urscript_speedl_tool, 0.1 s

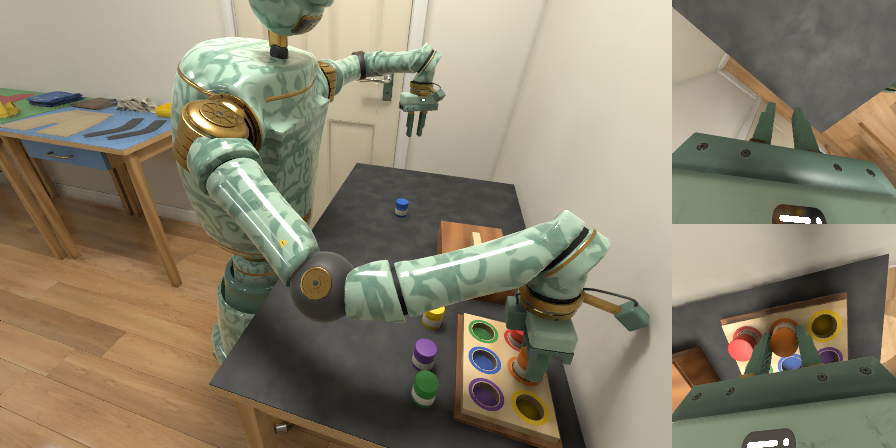R 299 445 291, 15 99 -6, -30 -1 -95, 33. L 257 349 1044, -1 100 1, -98 -1 -21, 24. Base. Camera 1298, 1 56 83, 100 -1 0

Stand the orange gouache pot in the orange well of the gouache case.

speedl(in_tool([-0.008, -0.005, 0.015, 0.00, 0.00, 0.00]), a=5) # right
rq_move(190) # right
speedl(in_tool([0.000, 0.000, 0.000, 0.00, 0.00, 0.00]), a=5) # left
rq_move(199) # left
set_base([0.000, 0.000, 0.00])
